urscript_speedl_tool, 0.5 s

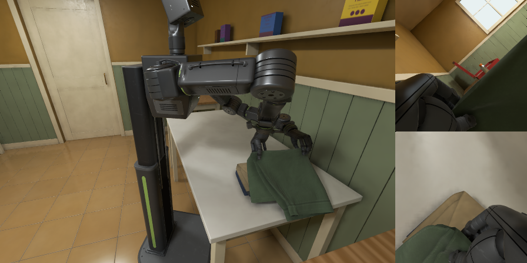R 255 410 642, 8 86 -51, -13 52 85, 3, tips 13 33 103, 18 49 106, 3 47 105, -11 43 104, -23 42 92. L 459 410 677, 11 78 -62, -13 63 76, 1, tips 19 -35 103, 18 -51 106, 4 -47 105, -10 -42 103, -23 -43 92. Base. Camera 575, 0 41 91, 100 1 0

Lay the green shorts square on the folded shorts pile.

speedl(in_tool([0.002, 0.103, 0.019, 0.05, 0.00, 0.00]), a=5) # right
rq_move(255) # right
set_thumb([0.000, 0.000, 0.000]) # right
set_index([0.000, 0.000, 0.000]) # right
set_middle([0.000, 0.000, 0.000]) # right
set_ring([0.000, 0.000, 0.000]) # right
set_little([0.000, 0.000, 0.000]) # right
speedl(in_tool([0.000, 0.105, 0.004, 0.05, 0.00, 0.00]), a=5) # left
rq_move(255) # left
set_thumb([0.000, 0.000, 0.000]) # left
set_index([0.000, 0.000, 0.000]) # left
set_middle([0.000, 0.000, 0.000]) # left
set_ring([0.000, 0.000, 0.000]) # left
set_little([0.000, 0.000, 0.000]) # left
set_base([0.000, 0.000, 0.000])
